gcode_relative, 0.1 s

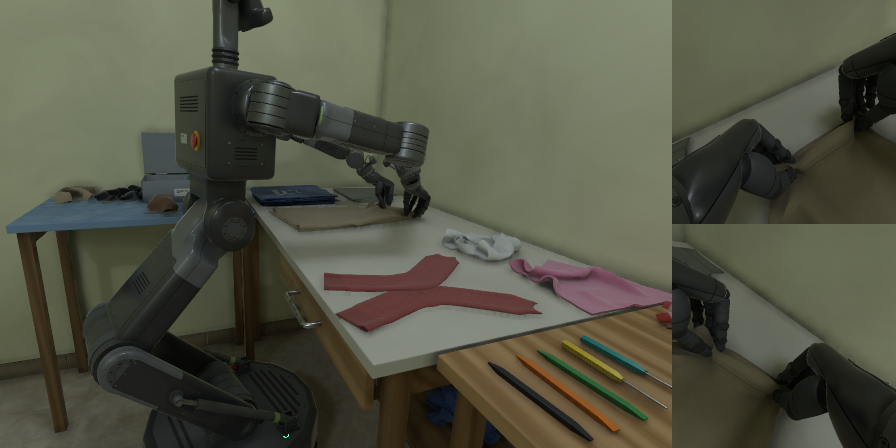R 657 -70 826, 4 28 -96, 100 4 5, 0, tips 17 38 123, 22 50 126, 2 47 126, -12 46 121, -28 49 109. L 670 58 825, -2 -28 -96, -97 23 -5, 0, tips 17 -34 124, 22 -51 126, 2 -46 125, -13 -48 122, -28 -49 109. Base. Camera -373 -980 1139, 59 77 -26, 80 -60 4

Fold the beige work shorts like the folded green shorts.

T1 G91 G1 X-2.1 Y0.2 Z4.4
T2 G91 G1 X-2.6 Y0.0 Z4.3 A0.5 B0.5 C-0.1 S0.0
